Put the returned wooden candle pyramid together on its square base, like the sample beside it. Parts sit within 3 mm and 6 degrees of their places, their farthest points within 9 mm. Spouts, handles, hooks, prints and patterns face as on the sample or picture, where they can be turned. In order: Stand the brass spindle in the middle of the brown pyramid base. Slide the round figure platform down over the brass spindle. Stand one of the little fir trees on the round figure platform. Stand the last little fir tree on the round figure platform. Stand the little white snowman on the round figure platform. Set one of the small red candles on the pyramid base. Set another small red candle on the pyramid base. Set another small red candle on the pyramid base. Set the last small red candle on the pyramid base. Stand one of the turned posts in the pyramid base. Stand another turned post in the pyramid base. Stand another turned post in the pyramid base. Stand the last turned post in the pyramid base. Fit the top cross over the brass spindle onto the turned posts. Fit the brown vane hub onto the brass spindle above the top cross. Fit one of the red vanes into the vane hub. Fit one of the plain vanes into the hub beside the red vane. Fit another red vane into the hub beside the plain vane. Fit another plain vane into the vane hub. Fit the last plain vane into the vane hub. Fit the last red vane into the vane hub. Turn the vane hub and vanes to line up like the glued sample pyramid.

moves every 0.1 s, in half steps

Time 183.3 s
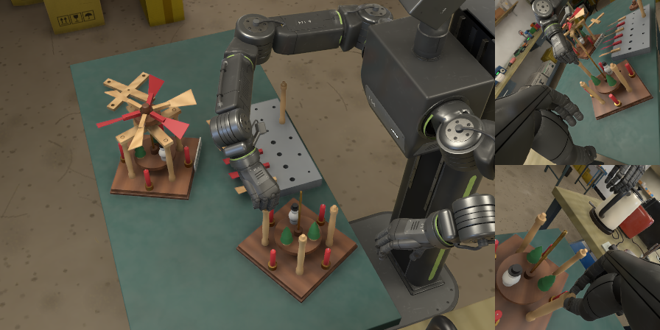C549 R509765448500600499566499425000t514531604i514549605m506538554r491536548l482535544e503720537 L573743404500600500591500458036t512485604i518437605m503436605r490436602l477434592e664707409

hold
hold
R499512502501500498500t499507498
R499518502t499508497i501492497r500500499
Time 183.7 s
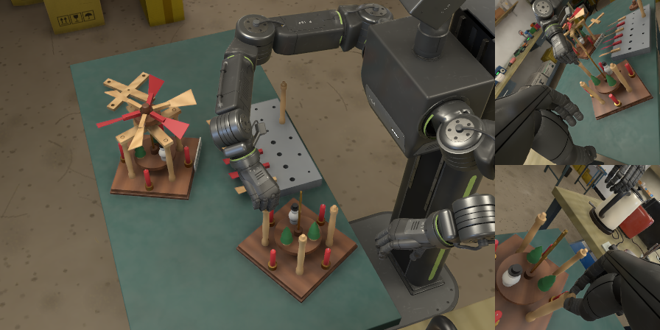C549 R509765448500600499566499425000t513531604i514549605m506538554r491536548l482535544e503720537 L573743404500600500591500458036t512485604i518437605m503436605r490436602l477434592e664707409

R499522504m500500499l500500499
R501526504r500501499
R501530504
R499532502
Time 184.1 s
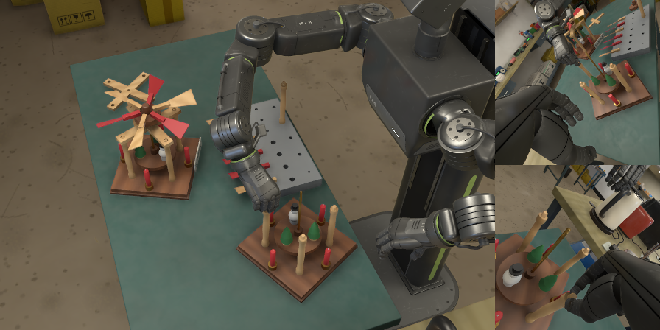C549 R510767448500600498566498425000t512531604i513549605m506538553r491536547l482535543e503722537 L573743405500600500591500458036t512485604i518437605m503436605r490436602l477434592e664707409

hold
R497526503
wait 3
R499512502
R499502502t501506499i501495499
